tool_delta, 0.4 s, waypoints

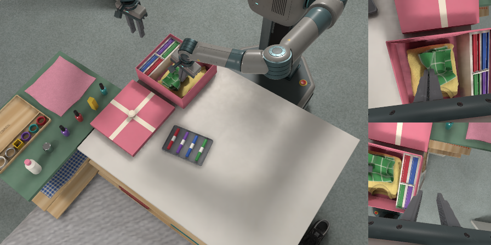R -317 1329 1144, 0 100 0, -82 0 57, 39. L -128 1452 971, -19 97 15, -75 -24 62, 2. Base. Camera 1527, -7 89 45, 100 8 0

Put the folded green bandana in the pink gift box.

R500500500501500500500 L499477513496500500499 B500500500
